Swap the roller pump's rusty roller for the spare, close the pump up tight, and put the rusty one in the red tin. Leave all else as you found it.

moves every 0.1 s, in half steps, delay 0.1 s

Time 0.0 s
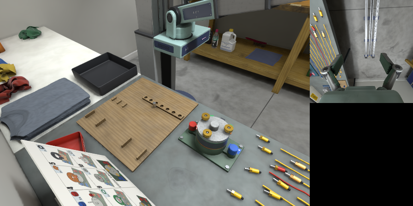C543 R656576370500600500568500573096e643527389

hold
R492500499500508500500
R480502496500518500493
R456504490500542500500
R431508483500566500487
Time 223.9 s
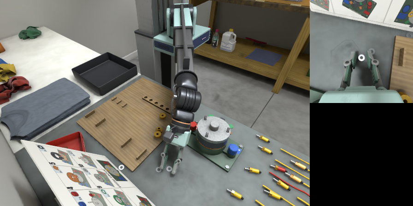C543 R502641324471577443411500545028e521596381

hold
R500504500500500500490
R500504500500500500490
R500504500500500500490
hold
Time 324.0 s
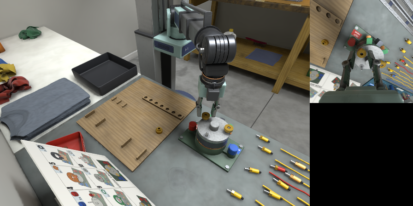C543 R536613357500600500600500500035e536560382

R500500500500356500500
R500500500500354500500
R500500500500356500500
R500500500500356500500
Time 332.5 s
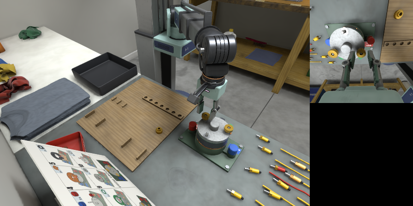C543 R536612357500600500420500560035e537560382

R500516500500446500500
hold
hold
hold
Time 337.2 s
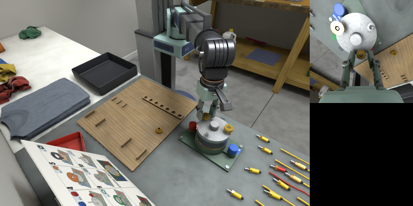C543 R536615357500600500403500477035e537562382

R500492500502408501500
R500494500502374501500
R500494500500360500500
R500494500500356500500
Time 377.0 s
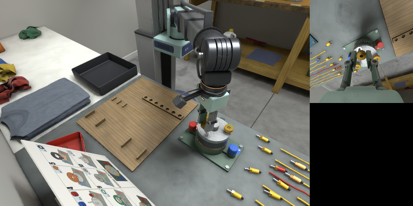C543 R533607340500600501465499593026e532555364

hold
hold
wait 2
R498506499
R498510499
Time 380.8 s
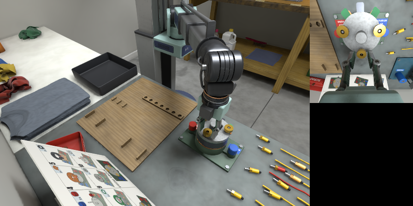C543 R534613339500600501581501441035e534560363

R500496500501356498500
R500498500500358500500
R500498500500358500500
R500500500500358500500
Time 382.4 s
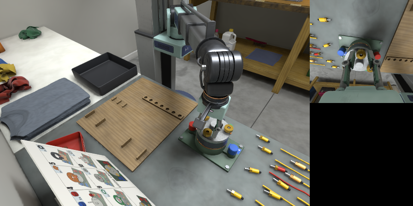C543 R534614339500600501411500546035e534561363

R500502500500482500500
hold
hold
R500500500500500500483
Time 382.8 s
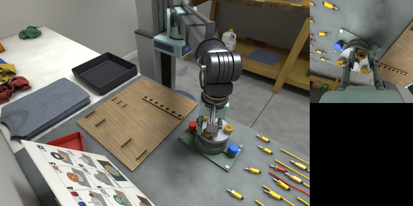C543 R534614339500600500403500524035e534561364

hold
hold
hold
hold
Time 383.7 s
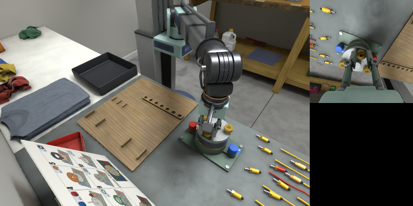C543 R534614339500600500410500543027e534561363

R498500499499644502500
R498500499501644503500
R498500499502644501500
R498500499500644500500
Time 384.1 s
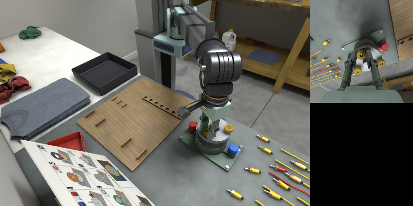C543 R534614339500600500469500595027e534561364

R498500499500644500500
R498500499499644502500
R498500499501644503500
R498500499502644501500
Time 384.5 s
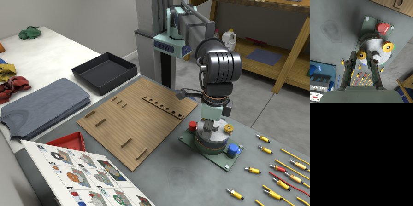C543 R534614339500600500549500587027e534561364

R498500499500644500500
R498500499500644500500
R498500499499644502500
R498500499499644502500
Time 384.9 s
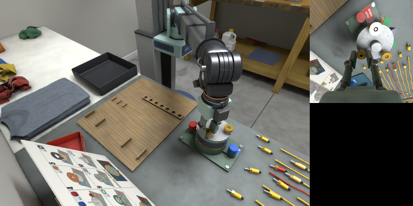C543 R534614339500600500597500523027e534561364

R498500499499644502500
R498500499499644502500
R498500499499644502500
R498500499499638502510
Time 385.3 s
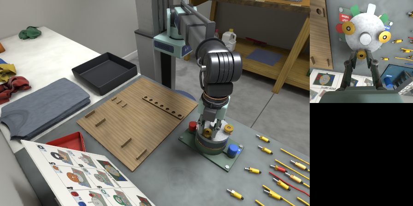C543 R534614339500600500577500436027e534561364

R498500499502600501508
hold
hold
R500500500499504502500
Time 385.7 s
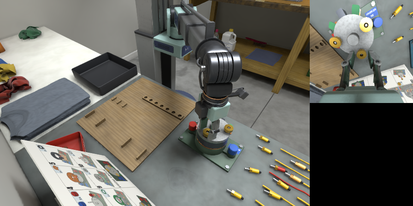C543 R534614339500600501535501406035e534561363

hold
R500496500500492500500
R500494500500454500500
R500494500500410500500
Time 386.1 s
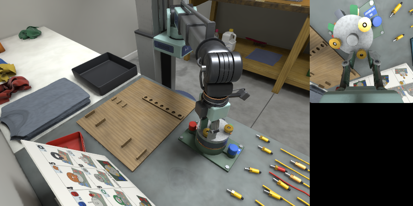C543 R534614339500600500534501406035e534561363

R500494500500376500500
R500494500501362498500
R501494498501358498500
R500494500501358498500
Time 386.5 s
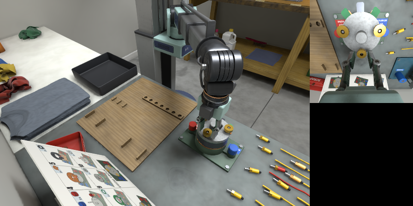C543 R534613339500600500581501441035e534560363

R500496500500358500500
R500498500500356500500
R500500500500356500500
R500500500500356500500
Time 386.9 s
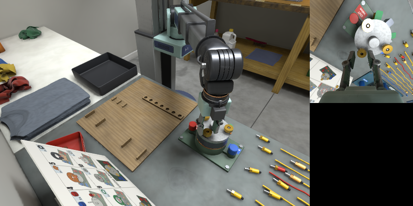C543 R534612339500600500598500519035e534560363

R500500500500358500500
R500500500500358500500
R500500500501356498500
R500500500501356498500
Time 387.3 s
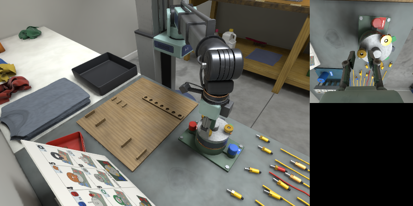C543 R534612339500600500553500585035e534560363

R500502500500356500500
R500504500500358500500
R500506500500358500500
R500506500500358500500
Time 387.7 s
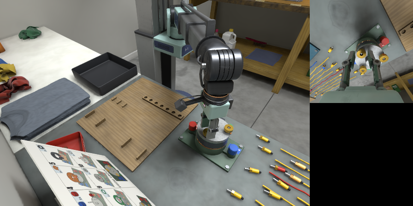C543 R534613339500600500473500596035e534560363

R500506500500356500500
R500506500500364500500
R500506500501402498500
R500506500
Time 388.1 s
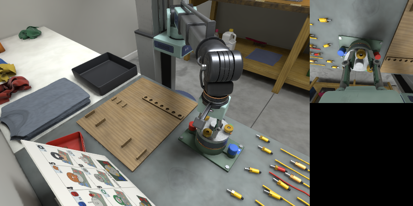C543 R534614339500600500411499546035e534561363

R500504500500482500500
hold
hold
R500500500500500500483
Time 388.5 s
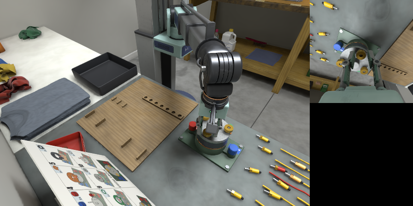C543 R534614339500600500403500525035e534561363

hold
hold
hold
hold
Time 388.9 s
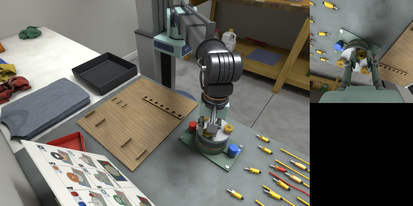C543 R534614339500600500403500524027e534561363

hold
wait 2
R500500500500546500500
R500500500500592500500
R498500499500628500500
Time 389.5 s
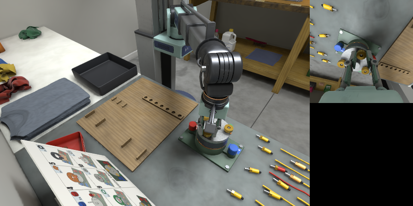C543 R534614339500600500407500536027e534561363

R498500499500638500500
R498500499499642502500
R500500500499644502500
R500500500499644502500
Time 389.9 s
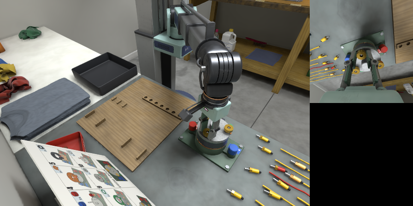C543 R534614339500600500460500591027e534562363

R500500500500644500500
R500500500500642500500
R498500499500642500500
R498500499500644500500
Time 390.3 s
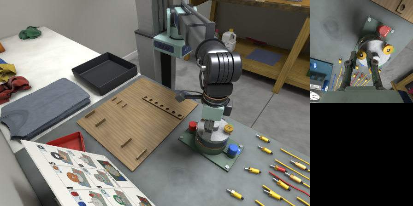C543 R534615339500600500540500592027e534562364

R498500499500644500500
R499500497499644502500
R499500497499644502500
R499500497499644502500
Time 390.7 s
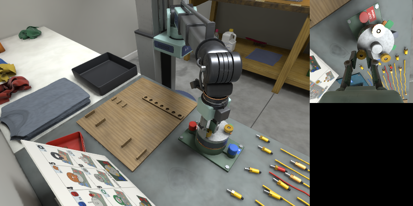C543 R534615339500600500597500523027e534562364

R499500497499644502500
R499500497499642502500
R498500499499642502500
R498500499499644502500
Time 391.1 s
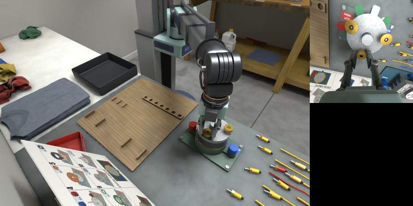C543 R534615339500600500588500453027e534562364

R498500499502636501510
R496500498502598501508
hold
R500500500
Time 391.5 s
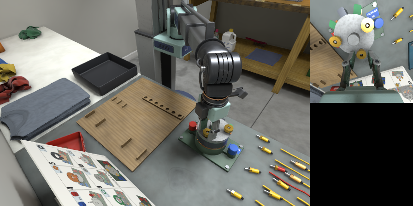C543 R534615339500600501537501407035e534562363

R502500501500504500500
R502498501
R500494500500494500500
R500494500500454500500
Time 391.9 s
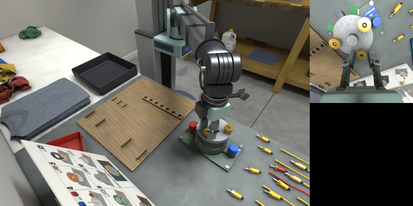C543 R534614339500600501533501406035e534562363

R500494500500410500500
R500494500500376500500
R500494500500362500500
R500494500500358500500
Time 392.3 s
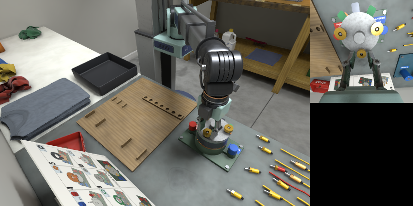C543 R534613339500600501574501433035e534561363

R500494500500356500500
R500496500501356498500
R500498500501356498500
R500500500501358498500
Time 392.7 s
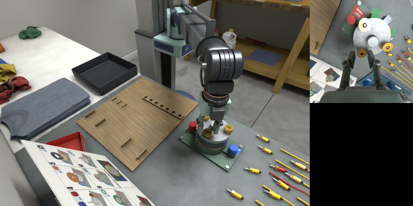C543 R534613339500600501600500509035e534560363

R500500500500358500500
R500500500500358500500
R500500500500356500500
R500500500500356500500
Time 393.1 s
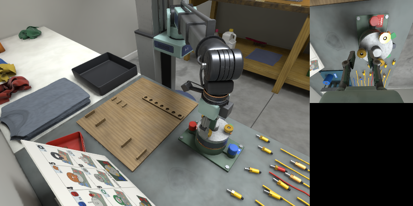C543 R534613339500600501561500579035e534560363

R500500500500356500500
R500500500501358498500
R500502500501358498500
R500504500501358498500
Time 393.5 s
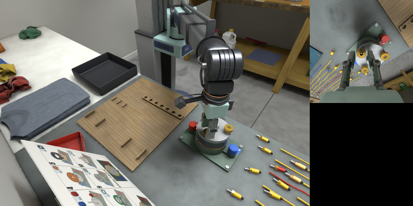C543 R534613339500600501473499596035e534560363

R500506500500356500500
R500506500500356500500
R500506500500364500500
R500508500500402500500
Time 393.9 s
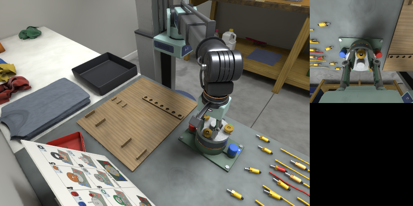C543 R534613339500600501416499554035e534561363

R500508500
hold
hold
hold
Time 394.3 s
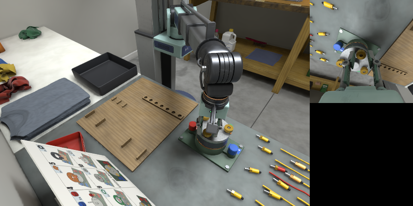C543 R534615339499600500403499524035e534562363

R500500500500500500483
hold
hold
hold
hold
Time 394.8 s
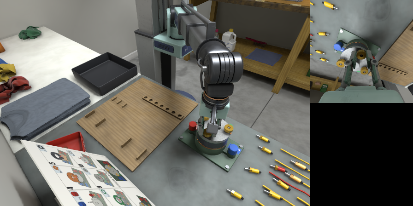C543 R534615339500600500403500524026e535562363

hold
R498500499500546500500
R498500499500592500500
R498500499500628500500
R500500500500640500500
